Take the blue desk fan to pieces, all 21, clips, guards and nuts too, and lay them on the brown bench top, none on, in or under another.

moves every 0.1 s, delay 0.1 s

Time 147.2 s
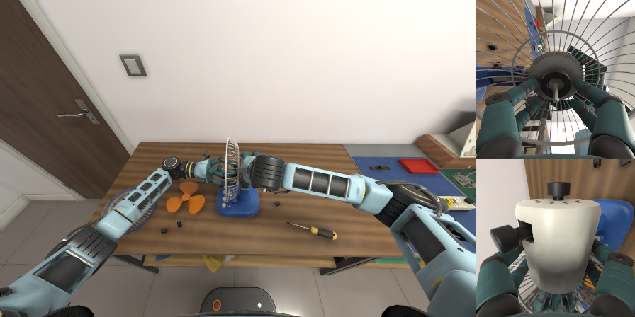C547 R508611338487575565498566425081t519454631i519551631m481551631r481453631e589581285 L494613335599501489500400495051t518534631i519466631m481467631r481533631e412603270 E500547

Ri499439482m499438482r499558481 L502508505576500499500
Ri499439481m499438482r499558481 L502506508576500499500e508506498
Ri499439481m499438482r499558481 L502504509576500499500e508505498
Ri499439481m499438482r499558481 L501501510576500499500e508505499
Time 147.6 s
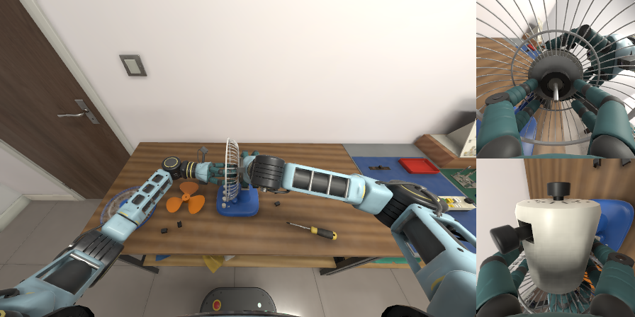C547 R508611338487575565498566425081t519454631i519551631m481551631r481453631e589581285 L494617337599508493498449414051t518534631i519466631m481467631r481534631e415606268 E500547

Ri499439481m499438482r499558481 L501498509576500499500
Ri499439482m499438482r499558481 L501496509576500499500
Ri499439481m499438482r499558481 L501494508576500499500
Ri499439481m499438482r499558481 L501492507576500499500
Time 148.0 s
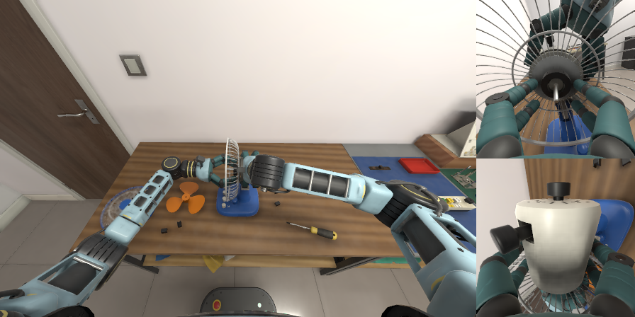C547 R508611338487575565498566425081t519454631i519551631m481551631r481453631e589580285 L494617341600508501498533406051t518534631i519466631m481467631r481534631e418608267 E500547

Ri499439481m499438482r499558481 L501491506576500499500
Ri499439482m499438482r499558481 L501489504576500499500e512504499
Ri499439481m499438482r499558481 L501488501576500499500e511503500
Ri499439481m499438482r499558481 L501488498576500499500
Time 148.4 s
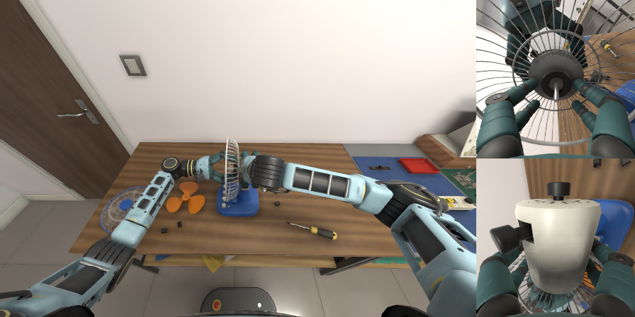C547 R508611338487575565498566425081t519454631i519551631m481551631r481453631e589580285 L494615343600504505499589455051t518534631i519466631m481467631r481534631e422610266 E500547

Ri499439482m499438482r499558481 L501488496576500499500
Ri499439482m499438482r499558481 L501489494576500499500
Ri499439481m499438482r499558481 L501490493576500499500
Ri499439481m499438482r499558481 L501492490576500499500
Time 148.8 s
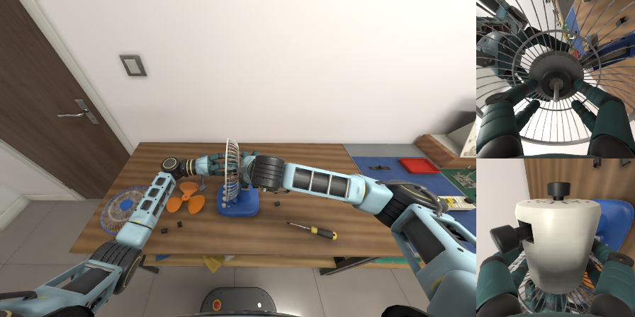C547 R508611338487575565498566425081t519454631i519551631m481551631r481453631e589581285 L494611343600496505501587549051t518534631i519466631m481467631r481534631e426612265 E500547

Ri499439481m499438482r499558481 L501494489573500499500
Ri499439482m499438482r499558481 L501496491554500499500
Ri499439482m499438482r499558481
Ri499439481m499438482r499558481 L501499497512500500500
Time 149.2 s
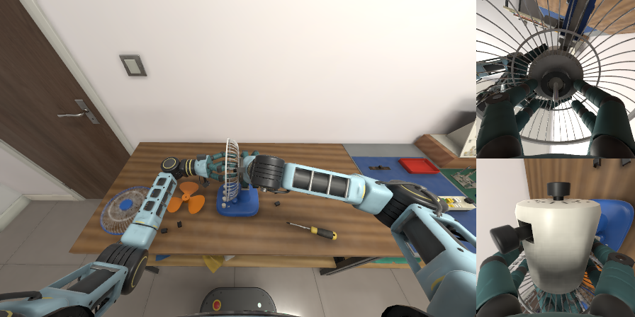C547 R508611338487575565498566425081t519454631i519551631m481551631r481453631e589581285 L494609340600492500502524597051t518534631i519466631m481467631r481534631e430613264 E500547

Ri499439481m499438482r499558481
Ri499439481m499438482r499558481
Ri499439482m499438482r499558481
Ri499439482m499438482r499558481 Lt500489500i500511500m500511500r500490500
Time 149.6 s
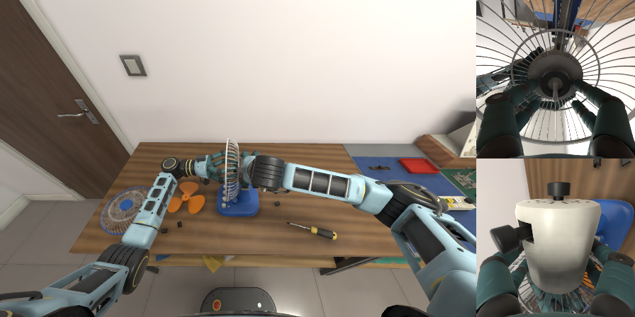C547 R508611338487575565498566425081t519454631i519551631m481551631r481453631e589581285 L494609340600492499502513599051t518534631i519466631m481467631r481534631e430613264 E500547

Ri499439482m499438482r499558481 Lt500488500i500512500m500512500r500488500
Ri499439481m499438482r499558481 Lt500489500i500511500m500511500r500488500
Ri499439481m499438482r499558481 Lt500491497i500516496m500515496r500485496
Ri499439481m499438482r499558481 Lt500476490i500537482m500533483r500467484
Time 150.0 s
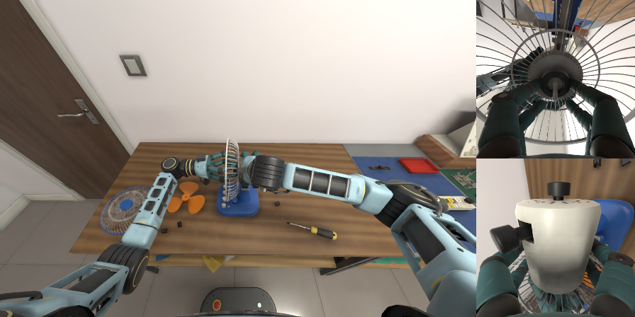C547 R508611338487575565498566425081t519454631i519551631m481551631r481453631e589581285 L494609340600492499502514599036t518525632i519473632m481478631r481522631e430613264 E500547

Ri499439482m499438482r499558481 Lt500466481i500550466m500543469r500457470
Ri499439482m499438482r499558481 L501499500489500500500t500469485i500546472m500529480r500471480e496498503
Ri499439482m499438482r499558481 L501500503466500500500t500473488i500541477m500517489r500483489
Ri499439481m499438482r499558481 L500502506444500501500t500476490i500539480m500514492r500485492
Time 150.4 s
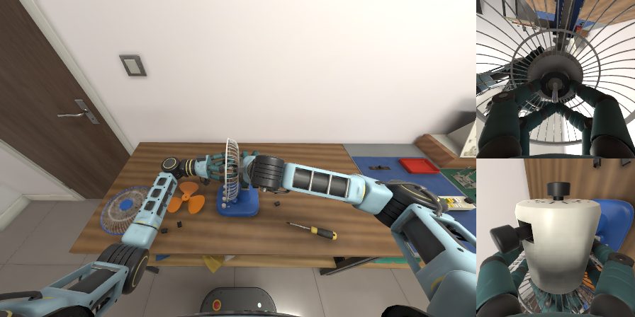C547 R508611338487575565498566425081t519454631i519551631m481551631r481453631e589581285 L495609340600492499502516599032t518524630i519475631m481496624r481505624e430613264 E500547

Ri499439481m499438482r499558481 L500505507431500501500t500477491i500537481m500513493r500487493
Ri499439482m499438482r499558481 L500506507427500502500t501478491i500536482m500512493r500488493
Ri499439482m499438482r499558481 L500508505425500502500t501478492i500535483m500512494e488496503
Ri499439482m499438482r499558481 L500509503425500502500t500479492m500511494r500489494e486495503
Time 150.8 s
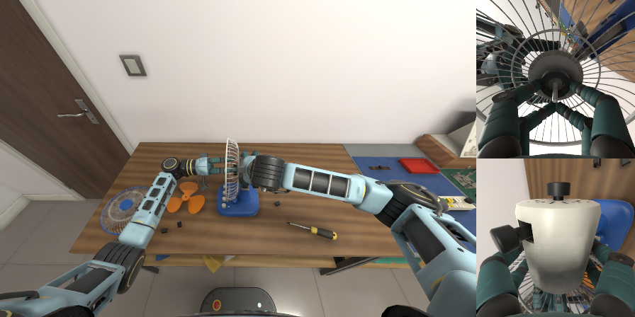C547 R508611338487575565498566425081t519454631i519551631m481551631r481453631e589580285 L495611343600495504502582557033t519524630i519475631m481495624r481506625e427612265 E500547

Ri499439482m499438482r499558481 L500510500424499502500i500534484e486495503
Ri499439482m499438482r499558481 L500510498424499501500e487494503
Ri499439481m499438482r499558481 L500509495424500501500
Ri499439482m499438482r499558481 L500508493425500501500
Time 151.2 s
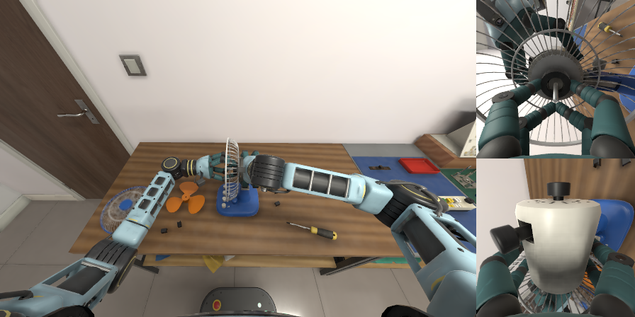C547 R508611338487575565498566425081t519454631i519551631m481551631r481453631e589580285 L495614344600502506499596474033t518525630i519475631m481495624r481506625e423611265 E500547

Ri499439482m499438482r499558481 L500507491425500502500
Ri499439482m499438482r499558481 L499505490425500502500t501477491i500535483m500512493r500488493
Ri499439482m499438482r499558481 L499503488424500502500
Ri499439482m499438482r499558481 L499501488424500501500e489491507
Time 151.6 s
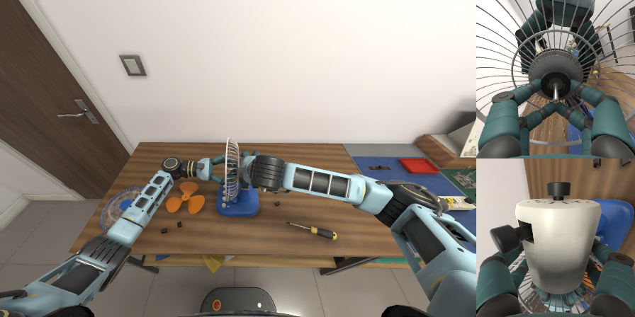C547 R508611338487575565498566425081t519454631i519551631m481551631r481453631e589580285 L494617341600508502498552415033t518525630i519475631m481495624r481506625e419609266 E500547

Ri499439482m499438482r499558481 L499498487424500501500
Ri499439482m499438482r499558481 L499496488425500501500
Ri499439482m499438482r499558481 L499494488425500501500
Ri499439482m499438482r499558481 L499492490425500501500
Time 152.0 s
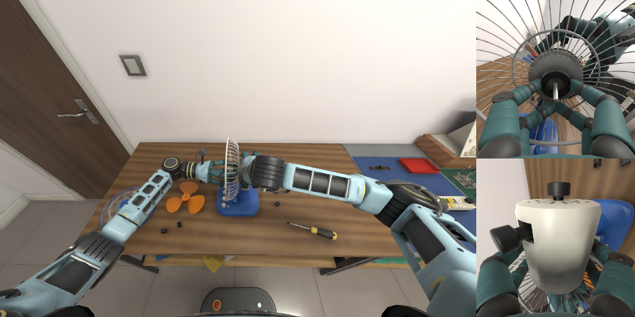C547 R508611338487575565498566425081t519454631i519551631m481551631r481453631e589581285 L494617337600508494498458409033t519524630i519475631m481495624r481506625e415606268 E500547

Ri499439482m499438482r499558481 L500490491425500501500e493492507
Ri499439482m499438482r499558481 L500489493424500501500e493491507
Ri499439482m499438482r499558481 L501488496424500501500e493491507
Ri499439482m499438482r499558481 L500488498425500501500
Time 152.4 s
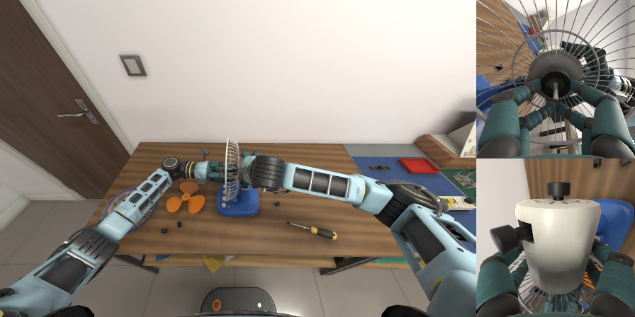C547 R508611338487575565498566425081t519454631i519551631m481551631r481453631e589581285 L494615335599504490500407463033t519524630i519475631m481495624r481506625e412604269 E500547

Ri499439482m499438482r499558481 L500488501425500501500
Ri499439482m499438482r499558481 L500489503425500501500
Ri499439482m499438482r499558481 L501490505425500501500
Ri499439482m499438482r499558481 L501492506425500501500
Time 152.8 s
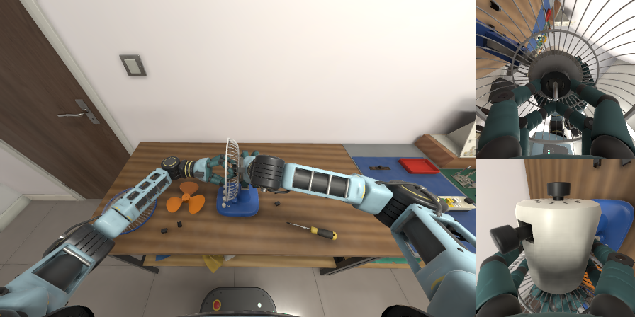C547 R508611338487575565498566425081t519454631i519551631m481551631r481453631e589581285 L494611335599496490501412547033t519524630i519475631m481495624r481506625e410602271 E500547

Ri499439482m499438482r499558481 L501494508425500501500e492489507
Ri499439482m499438482r499558481 L501496507436500501500
Ri499439482m499438482r499558481 L501498505458500501500
Ri499439482m499438482r499558481 L501499501
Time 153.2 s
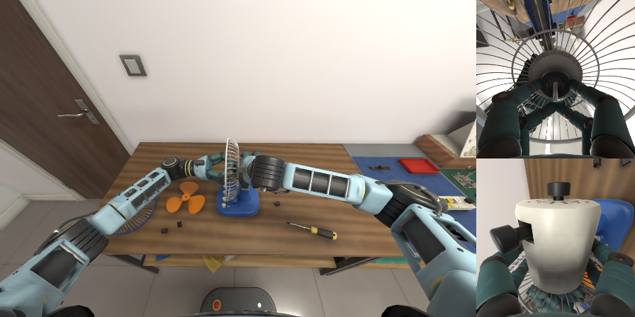C547 R508611338487575565498566425081t519454631i519551631m481551631r481453631e589581285 L494609339600491496502484599033t519524630i519475631m481495624r481506625e408599272 E500547

Ri499439482m499438482r499558481
Ri499439482m499438482r499558481
Ri499439482m499438482r499558481
Ri499439482m499438482r499558481 Lt500482494i501530487m500510494r500490494
Ri499439482m499438482r499558481 Lt500493498i500512496m500504498r500496498
Ri499439482m499438482r499558481 L500499498t500501500i500499500m500499500r500501500
Ri499439482m499438482r499558481 L499499498t500503500i500497500m500497500r500503500
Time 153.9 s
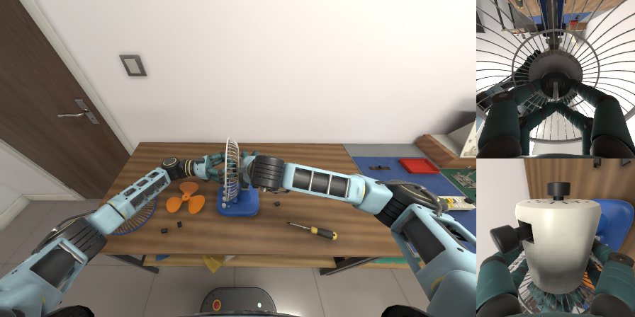C547 R508611338487575565498566425081t519454631i519551631m481551631r481453631e589581285 L494609339600491497502494600034t519525630i519474631m481494625r481506625e407598273 E500547

Ri499439482m499438482r499558481 L499499498503500500500t500504500i500496500m500495500r500504500
Ri499439482m499438482r499558481 L501500495522500500500t500510500i500491500m500481504r500518504
Ri499439482m499438482r499558481 L503501492545500500500t500509501i500493500m500479505r500521505
Ri499439482m499438482r499558481 L503503490564500499500t500503501i500496500m500481505r500519505
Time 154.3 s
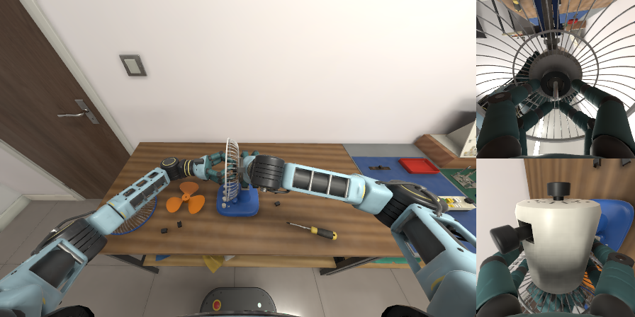C547 R508611338487575565498566425081t519454631i519551631m481551631r481453631e589581285 L494609338600492496502482598048t519533630i519468631m481484627r481516627e407598272 E500547

Ri499439482m499438482r499558481 L502504489572500499500m500488503r500512503
Ri499439482m499438482r499558481 L501506491575500499500r500507501
Ri499439482m499438482r499558481 L501508492575500499500m500496501e508506498
Ri499439482m499438482r499558481 L502510495575501499500e508505500
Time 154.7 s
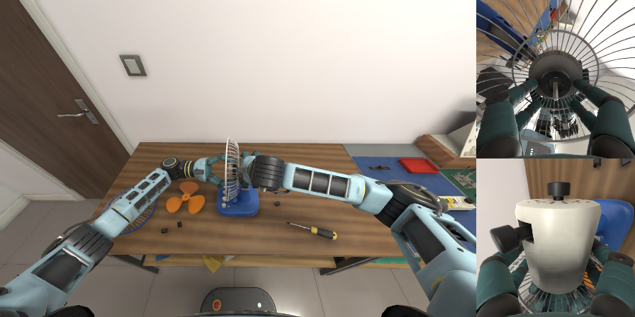C547 R508611338487575565498566425081t519454631i519551631m481551631r481453631e589581285 L494611335599496491501416554051t519533631i519466631m481469631r481532631e410601270 E500547

Ri499439482m499438482r499558481 L501511497575501499500m500498500
Ri499439482m499438482r499558481 L502510499575501499500
Ri499439482m499438482r499558481 L501509501576500499500
Ri499439482m499438482r499558481 L501508504576500499500
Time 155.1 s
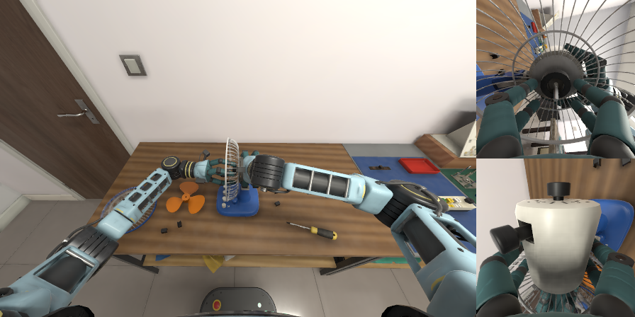C547 R508611338487575565498566425081t519454631i519551631m481551631r481453631e589580285 L494614335599503489500404471051t519533631i519466631m481467631r481533631e412603270 E500547

Ri499439482m499437482r499558481 L501507506576500499500
Ri499439482m499437482r499558481 L501505508575500499500e509505499
Ri499439482m499437482r499558481 L502504508575500499500e509505499
Ri499439482m499437482r499558481 L501501509575500499500e509505498
